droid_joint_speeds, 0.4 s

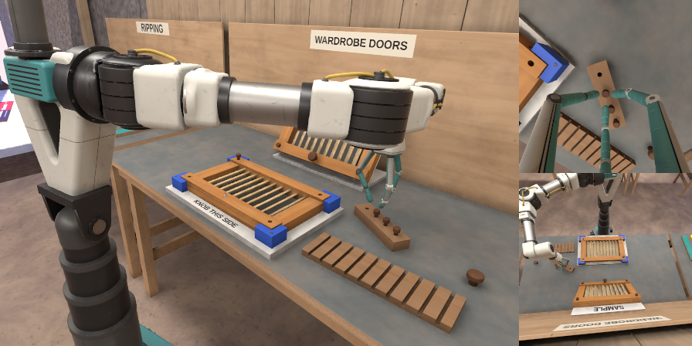R joints 89 74 -92 74 -90 84 -89, 531 -534 81, 0 0 -100, 0 -100 0, 28, tips 0 -21 199, 17 10 199, -18 10 199. Torso joints 319. Base. Camera -345 -696 549, 77 48 -42, 53 -85 0

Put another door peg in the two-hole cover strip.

[-0.07, -0.02, -0.02, -0.03, 0.01, -0.09, -0.01, 0.84, 0.000, 0.000, 0.000, 0.000, 0.000, 0.000, 0.000, 0.000, 0.000, 0.000, 0.000, 0.000, 0.000]
